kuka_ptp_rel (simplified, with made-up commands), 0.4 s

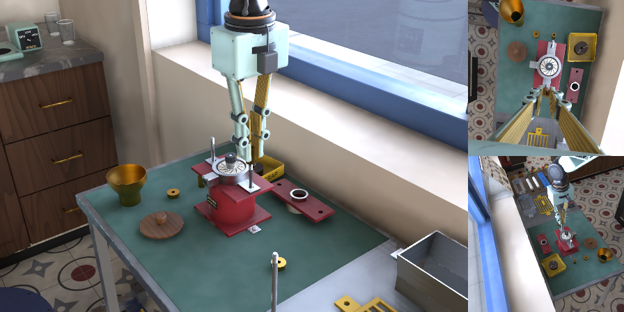R joints 49 42 87 0 51 40, 589 -653 202, 0 0 -100, 100 1 0, 17. Torso joints 163. Base. Camera 68 -1357 677, 49 72 -49, 82 -57 -2

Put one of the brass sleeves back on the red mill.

PTP_REL {A1 -0.02, A2 0.09, A3 0.05, A4 0.00, A5 -0.14, A6 0.02}
GRIP(0.3)
